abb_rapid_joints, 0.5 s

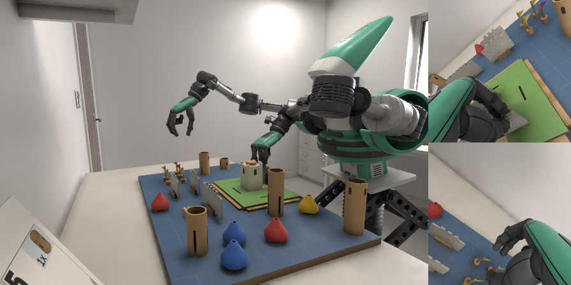R joints 111 29 -78 73 71 -76 34, 677 -108 221, 2 0 -100, 99 17 2, 30, tips 15 25 125, 23 69 125, 6 69 125, -10 41 66, -21 39 60. L joints 118 16 -99 124 66 -100 118, 403 -26 89, 7 4 -100, -97 -22 -7, 0, tips 16 -37 124, 24 -51 126, 7 -53 125, -10 -43 56, -22 -42 51. Torso joints 188. Base. Camera 753 832 347, -20 -96 -18, -98 21 -3
T_ROB_R: MoveAbsJ [110.5,29.3,-77.8,72.9,71.3,-76.4,34.4], vmax, fine, tool0;
T_ROB_R: g_MoveTo 29.6;
T_ROB_R: Set_thumb [15.3,24.6,124.9];
T_ROB_R: Set_index [23.3,69.4,125.0];
T_ROB_R: Set_middle [6.2,69.1,124.8];
T_ROB_R: Set_ring [-9.8,40.5,66.0];
T_ROB_R: Set_little [-21.4,39.0,59.6];
T_ROB_L: MoveAbsJ [118.0,16.5,-98.6,124.4,66.0,-99.5,118.4], vmax, fine, tool0;
T_ROB_L: g_MoveTo 0.0;
T_ROB_L: Set_thumb [15.8,-37.3,124.1];
T_ROB_L: Set_index [24.5,-51.2,125.8];
T_ROB_L: Set_middle [6.9,-52.6,125.0];
T_ROB_L: Set_ring [-10.0,-42.9,56.0];
T_ROB_L: Set_little [-22.1,-42.2,50.8];
Set_torso [187.5];
Set_base [0.0,0.0,0.0];

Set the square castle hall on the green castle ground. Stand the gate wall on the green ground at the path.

T_ROB_R: MoveAbsJ [104.7,14.6,-83.7,61.0,63.6,-65.1,41.0], vmax, fine, tool0;
T_ROB_R: g_MoveTo 29.9;
T_ROB_R: Set_index [23.8,68.9,125.2];
T_ROB_R: Set_ring [-9.9,40.9,66.1];
T_ROB_R: Set_little [-21.2,39.0,59.7];
T_ROB_L: MoveAbsJ [118.2,16.4,-98.4,124.5,66.2,-99.7,118.3], vmax, fine, tool0;
T_ROB_L: g_MoveTo 0.2;
T_ROB_L: Set_thumb [18.2,-49.3,120.1];
T_ROB_L: Set_index [22.6,-45.2,123.6];
T_ROB_L: Set_middle [5.5,-47.3,122.8];
T_ROB_L: Set_ring [-10.1,-43.1,56.0];
T_ROB_L: Set_little [-21.7,-42.2,50.7];
Set_torso [186.5];
Set_base [0.0,-0.2,0.0];
